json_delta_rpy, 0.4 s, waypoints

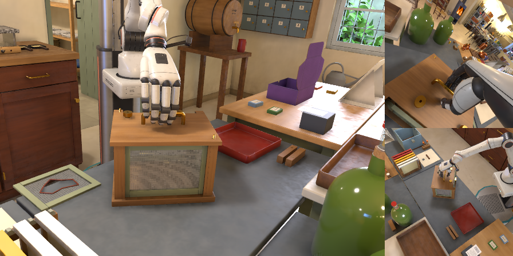R 728 -146 950, -3 -2 -100, 98 -20 -2, 35, tips 21 38 177, 30 95 178, 6 95 178, -18 96 173, -39 98 155. Base. Camera 1535 -537 1282, -79 48 -38, 49 87 8

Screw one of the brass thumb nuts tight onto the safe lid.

{"arm": {"position": {"x": 0.7, "y": 0.7, "z": 74.1}, "grip": 0.30, "thumb": {"thumb_x": 0.1, "thumb_y": -2.9, "thumb_z": 0.0}, "index": {"index_x": 0.0, "index_y": 2.5, "index_z": 0.0}, "middle": {"middle_x": 0.0, "middle_y": 2.3, "middle_z": 0.0}, "ring": {"ring_x": 0.0, "ring_y": 2.1, "ring_z": 0.0}, "little": {"little_x": 0.0, "little_y": 2.1, "little_z": 0.0}}}
